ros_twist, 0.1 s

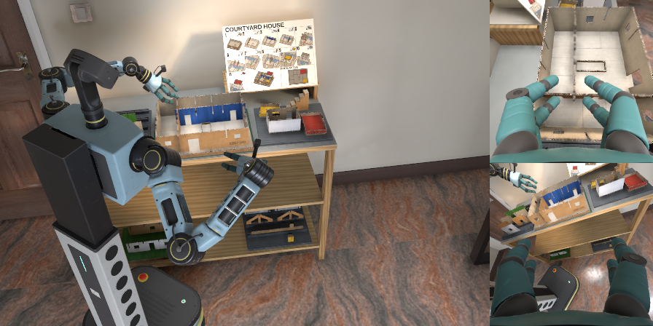R 283 -396 271, 57 62 -54, 55 -78 -32, 112, tips 19 -66 131, 19 66 131, -19 66 131, -19 -66 131. L 587 183 181, 46 -50 -73, -75 -66 -2, 36, tips 19 26 131, 19 -26 131, -19 -26 131, -19 26 131. Base. Camera -699 -1097 1307, 62 44 -65, 55 -83 -4

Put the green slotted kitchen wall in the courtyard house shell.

right_twist: {linear: {x: 0.000, y: 0.003, z: 0.001}, angular: {x: 0.00, y: 0.00, z: 0.00}}
right_gripper: {position: 0.112}
right_thumb: {thumb_x: 0.000, thumb_y: 0.000, thumb_z: 0.000}
right_index: {index_x: 0.000, index_y: 0.000, index_z: 0.000}
right_middle: {middle_x: 0.000, middle_y: 0.000, middle_z: 0.000}
right_ring: {ring_x: 0.000, ring_y: 0.000, ring_z: 0.000}
left_twist: {linear: {x: -0.144, y: 0.184, z: -0.014}, angular: {x: 0.00, y: 0.00, z: 0.00}}
left_gripper: {position: 0.036}
left_thumb: {thumb_x: 0.000, thumb_y: 0.000, thumb_z: 0.000}
left_index: {index_x: 0.000, index_y: 0.000, index_z: 0.000}
left_middle: {middle_x: 0.000, middle_y: 0.000, middle_z: 0.000}
left_ring: {ring_x: 0.000, ring_y: 0.000, ring_z: 0.000}
cmd_vel: {linear: {x: 0.000, y: 0.000}, angular: {z: 0.00}}
